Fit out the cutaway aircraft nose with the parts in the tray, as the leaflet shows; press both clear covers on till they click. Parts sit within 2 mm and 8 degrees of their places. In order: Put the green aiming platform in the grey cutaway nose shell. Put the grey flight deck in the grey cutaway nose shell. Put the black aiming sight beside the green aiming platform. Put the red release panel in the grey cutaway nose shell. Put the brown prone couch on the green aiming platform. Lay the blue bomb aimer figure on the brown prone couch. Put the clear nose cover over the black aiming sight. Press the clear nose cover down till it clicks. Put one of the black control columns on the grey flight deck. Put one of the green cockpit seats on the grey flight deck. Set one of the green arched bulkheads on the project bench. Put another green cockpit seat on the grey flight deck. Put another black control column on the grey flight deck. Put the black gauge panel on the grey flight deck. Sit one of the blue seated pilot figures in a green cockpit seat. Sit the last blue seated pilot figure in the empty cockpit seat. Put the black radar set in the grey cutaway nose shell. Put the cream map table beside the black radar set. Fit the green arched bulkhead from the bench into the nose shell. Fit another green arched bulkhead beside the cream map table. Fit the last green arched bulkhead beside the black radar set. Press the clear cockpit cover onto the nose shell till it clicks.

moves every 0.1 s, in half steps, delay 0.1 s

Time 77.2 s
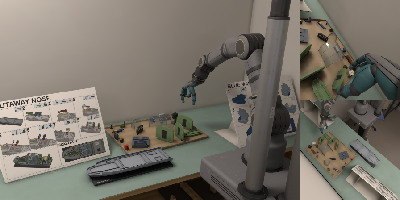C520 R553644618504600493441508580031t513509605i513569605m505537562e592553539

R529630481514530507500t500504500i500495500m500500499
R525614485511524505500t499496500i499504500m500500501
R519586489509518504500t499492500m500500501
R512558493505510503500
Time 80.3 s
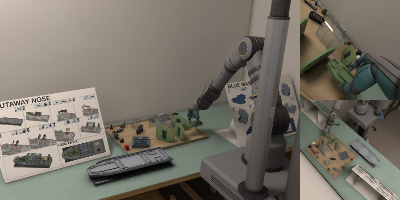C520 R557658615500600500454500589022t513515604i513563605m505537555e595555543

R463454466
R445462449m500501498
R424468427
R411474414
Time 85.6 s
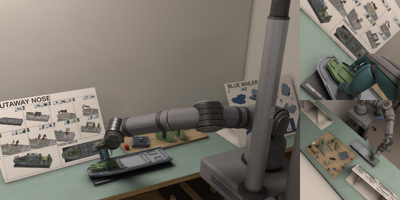C520 R462664524501600502457499590023t512516604i513563605m505538552e547594477

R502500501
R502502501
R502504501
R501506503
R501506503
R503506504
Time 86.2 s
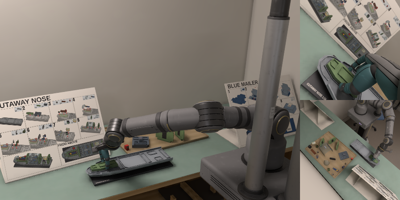C520 R462665524501600502457499590023t512516604i513563605m505538552e547594477

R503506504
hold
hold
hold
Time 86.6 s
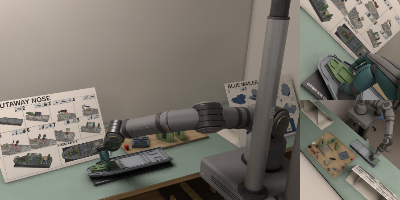C520 R463666524501600502457499590024t513515604i513564605m505538552e547595477

hold
R503502504t501508499i501492499
Rt500503500i500497500
R503500504t500499500i500501500
Ri500501500
Rt500498500i500502500
Rt500498500i500502500
Rt500495500i500505500m500500501
Rt500495500m500499505
hold
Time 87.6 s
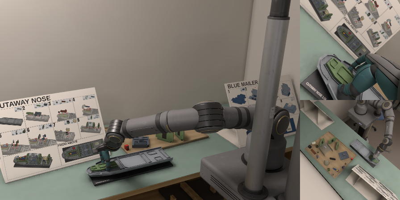C520 R463666525501600502457499590031t513510604i513569605m505538554e547595477

Rm500500505
Rm500500505
hold
Rm500499503
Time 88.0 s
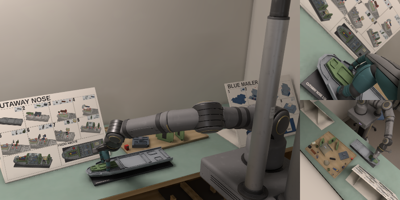C520 R463666525501600502457499590033t513508604i513570605m505537560e547595477

R502496501t500501500
Rm500500501
R502488501e502500496
R503480504e502496496
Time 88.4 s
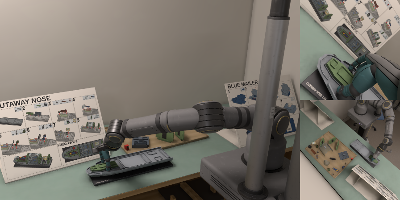C520 R463665524501600502457499590032t513509604i513570605m505537562e547594477

R505472512500496500500
R510466520500492500500t500503500i500497500
R518470540497482501500t500509500i500491500
R529476559497472501500t500512500i500488500
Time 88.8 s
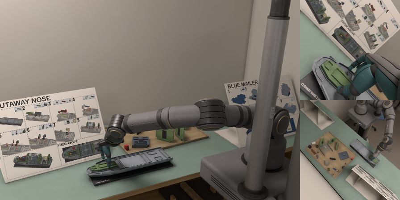C520 R465660528500600501451499587025t513513604i513564605m505537562e548590477

R541482585498460499500t500501500i500499500
R549488600500450500500t500505499i500496499m500500499
R558492613500442500500t499502500i499496500m500500501
R560496618498438499500t500503500i500496500
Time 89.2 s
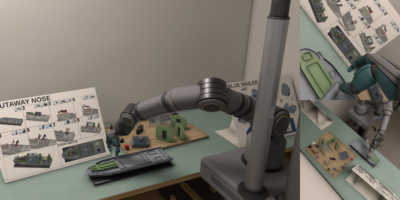C520 R473658545500600500428500569017t513519604i513559605m505537562e550574489

R560496618498438499500t500503500i500497500m500500501e545418694
R557496619500438500500t500501500e559448698
R557498619499438502500i500499500e571476691
R558500622499436502500
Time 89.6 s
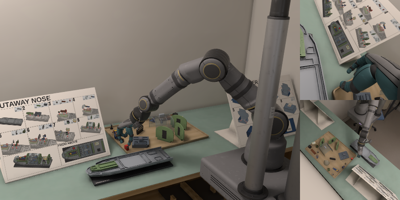C520 R483658565501600501408501539014t513520604i513557605m505537563e559563522

R556502617499438502500t500505499i500496499m500500499
R553506611499444502500t500500501i500501500
R545512594497452501500t500503500i500497500
R538516577497462501500t500499501i500501501
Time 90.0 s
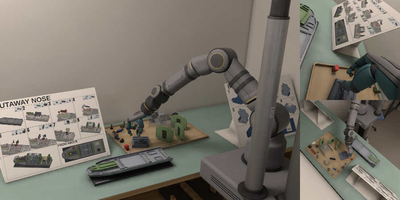C520 R491659583500600500400500507012t513522604i513556605m505537562e570568545

R527516553498472499500t500503500i500498500
R519514534500482500500t499500500i500501500m500500501
R510510516t500500499
Rt500499500
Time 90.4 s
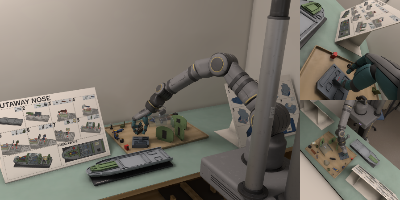C520 R494662589500600500400500497011t512523604i513556605m505536562e572573551

hold
hold
R504504502499500502500
R505510503
R505524503
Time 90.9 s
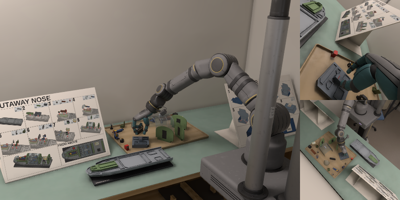C520 R495663589499600500400499496012t512522604i513556605m505536563e573574552

R504532502
R502532501
R502526501t500503500i499498500
R502514501t500505500i499496500
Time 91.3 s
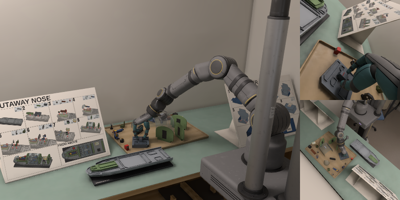C520 R495668589499600500400499496011t513522605i513556605m505536563e572577554

R502508501t500505500i500496500
Rt500505500i500495500
R500500500t500505500i501495500
Rt500504500i501495500
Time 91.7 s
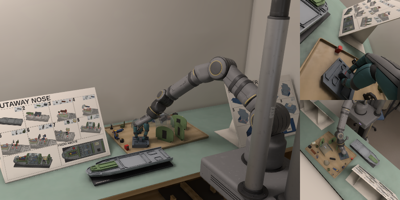C520 R495669590499600500400499496003t513528605i513551606m505536563e572578554

Rt500501500i500499500
Rt501504498i501495498m500500499
R502498501t501509497i501491497m500500497
R502490501t501511496i502489496
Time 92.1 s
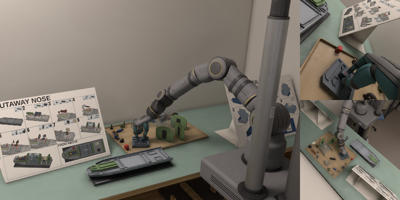C520 R495669589499600500400499496001t513529604i513549605m505537561e572578554

R502480501m500500497
R502464496501502503500t501511497m500500497
R501454489503506504500
R498444477507516508500m500500497
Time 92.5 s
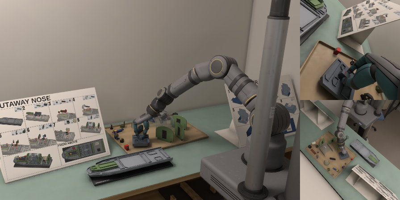C520 R495665589498600500400498498001t513529604i514549605m505537558e573574553

R495444460511526514500
R493452437512538521500
R496462418512550526500m500500498
R497474403505558527500
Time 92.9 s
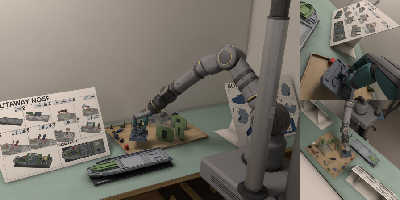C520 R493656580488599508402487517001t513530604i514549605m506537556e581565549

R494478395498564526500e555510534
R489482390489566523500m500501498
R485486390481568515500
R484496392477568502500e443502476
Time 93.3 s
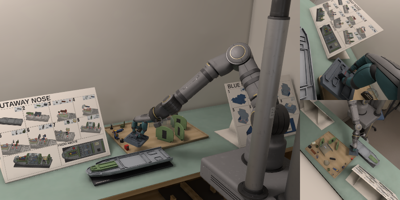C520 R491653559479597510422477558001t513529604i514549605m506538553e586566552

R484504396474566489500
R486510406477560480500
R488512416481552475500
R491516431487542476500
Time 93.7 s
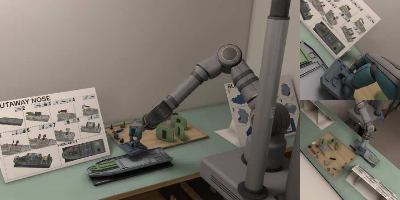C520 R488655543492600502445494584001t513530604i514549605m506538553e573568547

R492518447493534479500
R495522469496522485500
R498520486
R502514496
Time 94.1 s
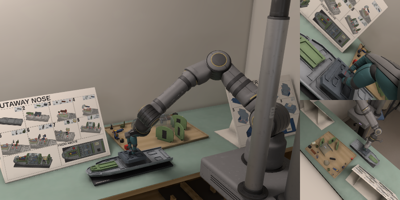C520 R488658537500600500456500590001t513530604i514549605m506538553e564573543

hold
hold
hold
R502500501500502500500
R502500501500506500500t502511496
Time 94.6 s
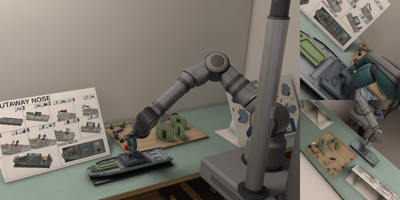C520 R488659537500600500456500590001t513530604i514549605m506538553e564573543

R502502501500508500500
R502502501500508500500
R503504504
R503504504
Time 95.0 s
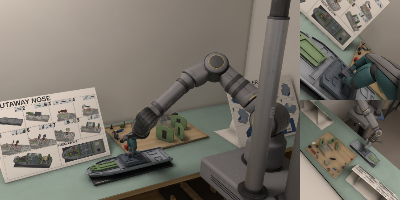C520 R488660536501600500460500592001t513530604i514549605m506538553e562574543

R503504504
R503504504
R503506504
R503506504
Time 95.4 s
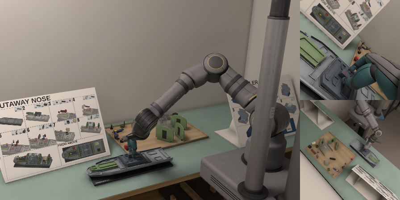C520 R488661537500600500460500592001t513530604i514549605m506538553e562574543

R502504501
R502502501
hold
hold
R502496501
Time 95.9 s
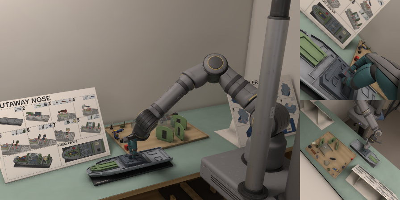C520 R488662537500600500460500592001t513530604i514549605m506538553e562574543

R502492501
R500488500501500498500
R499488502502500496500
R499490502
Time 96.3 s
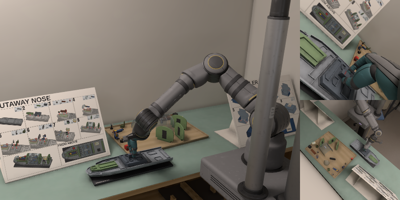C520 R488660537501600501460500592001t513530604i514549605m506538553e562574542

hold
hold
hold
R503500499499498502500
R503502499498496504500
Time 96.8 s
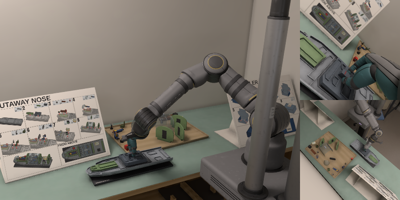C520 R488660537502600501460500592001t513530604i514549605m506538553e562574542

hold
R504502502500498504500
R503504504
R503506504
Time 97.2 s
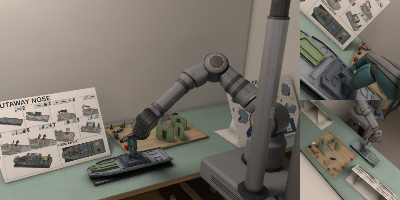C520 R488661537500600501459499591001t513530604i514549605m506538553e563573543

R503506504
R504506502
hold
R502502501
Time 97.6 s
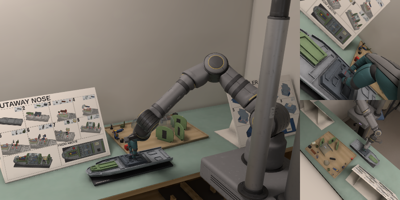C520 R488662537500600501459499591001t513530604i514549605m506538553e563574543

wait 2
Rt501505499i500495499
Rt501500500i500499500
Rt500499500i500501500
Rt500498500i500501500
Rt500498500i500502500
Rt500497500i500503500
Rt500495500i500505500m500499503
hold
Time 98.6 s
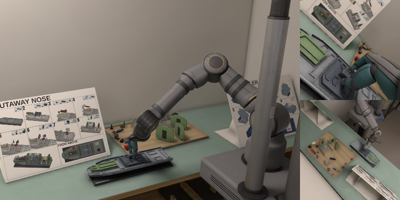C520 R488662537500600501459499591007t513526604i514553606m506538553e563574543

Ri499503500m500499506
Rm500499506
R501498503m500500503
Rm500500502
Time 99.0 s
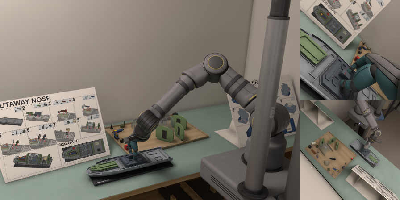C520 R488662537500600501459499591011t513523604i513557606m506536560e563574543

R501492503m500500502
R502482501
R502472505500498500500
R498462513500496500500
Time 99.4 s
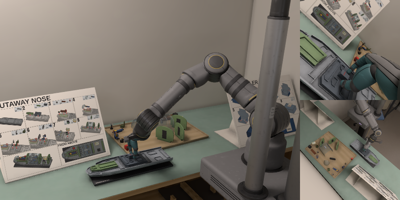C520 R488659538500600501458499591011t513522604i513557606m506536562e563573543

R493466532500488500500t500501500i500499500e523490516
R485474557500480500500
R477490587500470500500
R470502612498462499500
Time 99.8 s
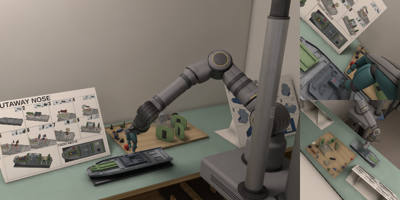C520 R485655548500600501447499585010t513523604i513556606m506536562e568572546

R465512634498454499500
R462518646500450500500
R463524649499450502500
R463528644499450502500
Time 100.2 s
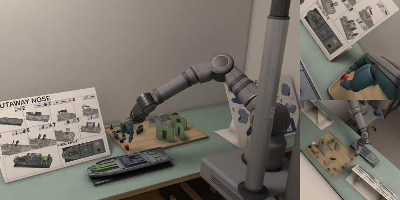C520 R479659572501600500425501566010t513523604i513556606m506536562e572579555

R466532628499456502500
R471532608501462503500
R478530581501472503500
R486526551501482503500
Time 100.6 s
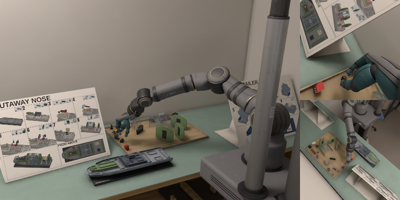C520 R474663588500600500413500550010t513523604i513556606m506536562e571594560

R493518528
R498510513500496500500
hold
hold
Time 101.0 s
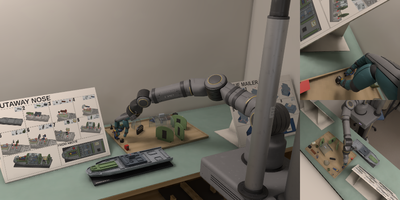C520 R473666592500600500411500546010t513523604i513556606m506536562e570598561

hold
R504504500
R504510500
R504522500
R503532499
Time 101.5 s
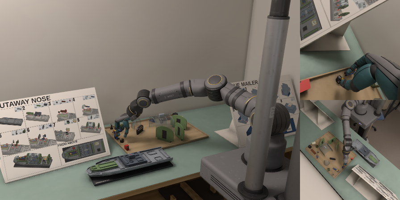C520 R473668592500600500411500546010t513523604i513556606m506536562e570599561

R502532501
R502524501t500502500i500496500
R502514501t499504500i500494500
Rt500504500i501494500
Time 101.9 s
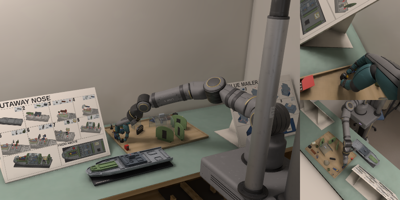C520 R474672592500600500411500546008t513524604i513554606m506536562e570601561

Rt500504500i501493500
Rt500501500i500496500
Rt500504499i500494498
Rt501509497i501491496m500500498
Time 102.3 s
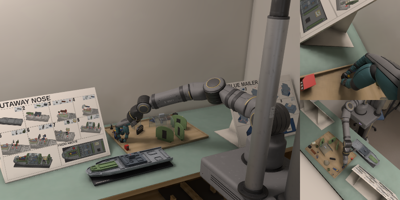C520 R474673592500600500411500546004t513526605i513549606m506536562e570601561

R502490501t501512496i502490495m500500497
R502478501i502490496
R499458497t501512497i502489497m500500497
R498444490500502500500t501511497m500500497
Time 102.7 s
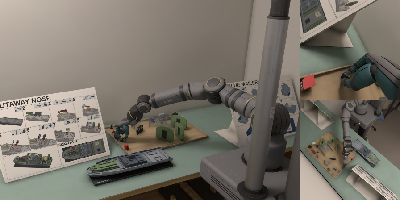C520 R474670592500600500411500546003t513528604i514549605m506536559e570600561

R493430470500508500500
R488424447500514500500i501488496m500500497
R477426415500522500500
R468436388500528500500e472438457
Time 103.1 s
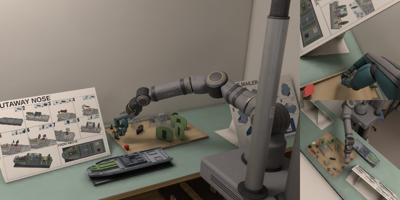C520 R471658584500600500415500552003t513528604i513549606m506536555e570590558

R461450365500534500500m500501498e456450445
R460464355500536500500
R458478350500538500500
R458490350500538500500
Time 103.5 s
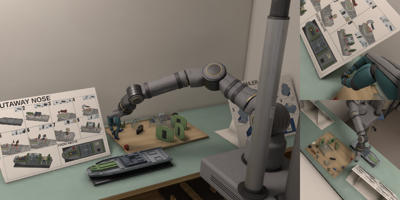C520 R464651560500600500427500569003t513528604i513549606m506537554e561583548

R456502349500538500500
R459510353500538500500
R461520361500536500500
R467526377500532500500
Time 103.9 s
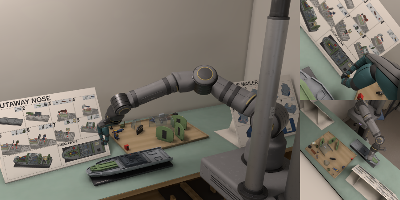C520 R457652538500600500442500582003t513528604i513549606m506537554e548587532

R476532404500526500500
R482536431500518500500
R490534462
R495530482501504503500
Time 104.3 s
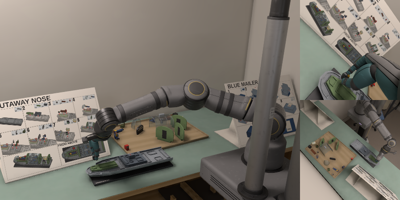C520 R453658520501600500456500590003t513528604i513549606m506537554e541596519

R500518496
hold
R501500503500500500500
R501498503
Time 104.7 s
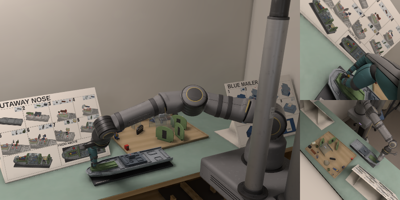C520 R453661520499600500456500590003t513528604i513549606m506537554e541597518

hold
hold
R502500501
R504502502502502501500
R504504502
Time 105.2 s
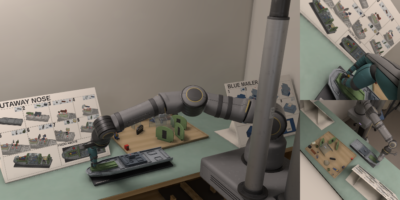C520 R453661520500600500456500590003t513528604i513549606m506537554e541597518

R504506502
R504506502
R504506502
R503506504
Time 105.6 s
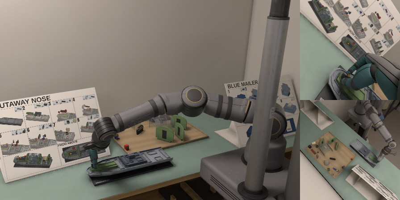C520 R453662520500600501457499590003t513528604i513549606m506537554e541597518

R503506504
hold
hold
hold
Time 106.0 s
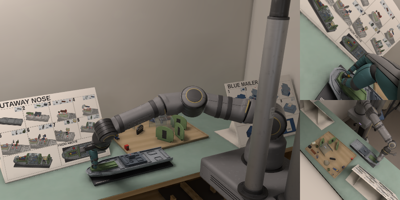C520 R453663520499600501457499590003t513528604i513549606m506537554e541598518

Rt501505499i501494498
R502500501t500499500i500499500
Ri500501500
Rt500499500i500502500
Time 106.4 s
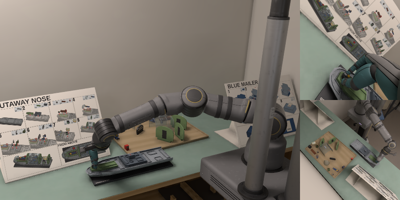C520 R453663520499600501457499590006t513526605i513550606m506537554e541598518

Rt500498500i500502500
Rt500497500i499503500
Rt500493500i499508499m500500502
Rt500496500m500498504
Rt500499500i500504500m500499506
